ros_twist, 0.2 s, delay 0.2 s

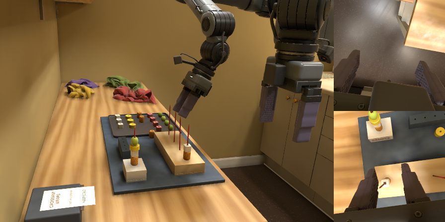R 461 -9 205, 47 2 -88, 3 -100 0, 39. L 390 372 293, 0 0 -100, 0 -100 0, 94. Base. Camera 746 806 471, -27 -92 -30, -96 27 4

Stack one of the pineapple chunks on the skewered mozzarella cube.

right_twist: {linear: {x: 0.111, y: -0.153, z: -0.123}, angular: {x: -0.01, y: 0.29, z: -0.04}}
right_gripper: {position: 0.039}
left_twist: {linear: {x: 0.000, y: 0.000, z: 0.000}, angular: {x: 0.00, y: 0.00, z: 0.00}}
left_gripper: {position: 0.094}
cmd_vel: {linear: {x: 0.000, y: 0.000}, angular: {z: 0.00}}
